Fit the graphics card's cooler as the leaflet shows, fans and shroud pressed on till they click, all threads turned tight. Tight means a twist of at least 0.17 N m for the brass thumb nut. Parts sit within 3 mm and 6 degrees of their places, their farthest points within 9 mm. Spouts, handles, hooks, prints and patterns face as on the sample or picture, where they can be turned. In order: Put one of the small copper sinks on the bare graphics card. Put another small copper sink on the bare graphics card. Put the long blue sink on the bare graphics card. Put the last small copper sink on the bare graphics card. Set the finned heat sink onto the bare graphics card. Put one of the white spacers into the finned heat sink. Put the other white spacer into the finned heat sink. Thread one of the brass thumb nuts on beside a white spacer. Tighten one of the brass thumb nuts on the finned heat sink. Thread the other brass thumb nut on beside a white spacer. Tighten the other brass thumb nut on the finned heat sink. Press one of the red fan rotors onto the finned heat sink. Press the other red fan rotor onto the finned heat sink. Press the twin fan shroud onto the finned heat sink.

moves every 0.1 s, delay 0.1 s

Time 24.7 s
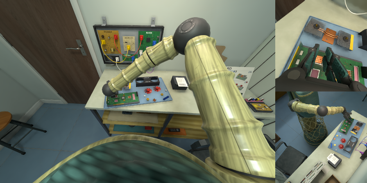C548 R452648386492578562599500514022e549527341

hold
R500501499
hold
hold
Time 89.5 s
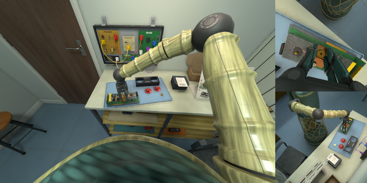C548 R472649373500600500412500452028e567525340

R500500500500447500500e515520506
R500500500500448500500
R499500499500448500500e511517504
R499500500500448500500
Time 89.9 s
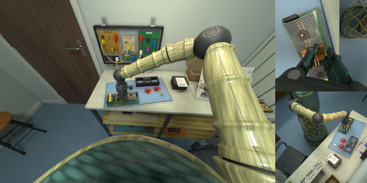C548 R472649373500600500473500404028e573534342

R500500500500448501500e510516503
R500500500500447501500e511517503
R500500500500448500500
R500500500500448500500e507513502
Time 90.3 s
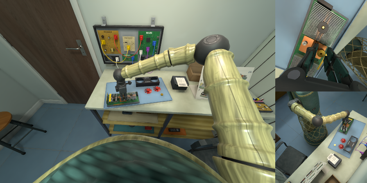C548 R472649373500600500550500413028e577540343

R499500499500448501500e508515502
R500500500500447501500e507515502
R500500500500448500500
R500500500501449500500e505510501
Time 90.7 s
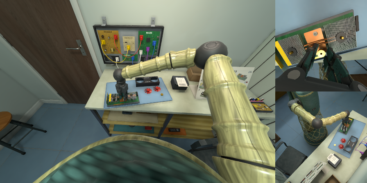C548 R472649373500600500597500474028e579546344

R499500499500450501500
R500500499500450500500e506511501
R501500501500452500500
R500500500500460500500e502507501
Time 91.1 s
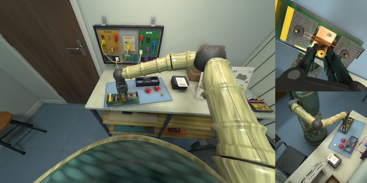C548 R472649373500600500588500548028e581550345

R499500500500472500490
R500501500500485500500
R500501500500498500500
R500501500500512500500e500501500
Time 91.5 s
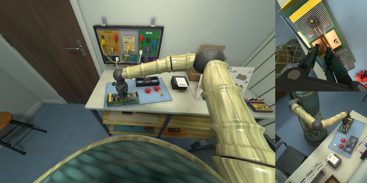C548 R472649373500600500566500575021e582551345

R500501500500523500500
R500501500500536500500e500494499
R500501500500546500500e499493499
R500501500500549500500e497492499
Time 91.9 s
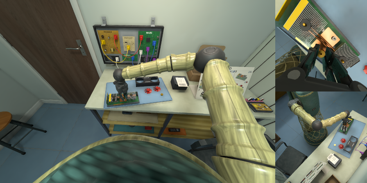C548 R472649374500600500591500542021e581549345

R500501500500550500500e496490499
R500501500500551499500e495490499
R500500500500552499500
R500500500500553500500e494487498
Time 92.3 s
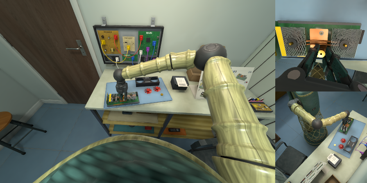C548 R472649374500600500595500468021e579544344

R500500500500553499500e493490499
R500500500500552499500
R500500500500552500500e492486498
R500500500500552499500e493488498
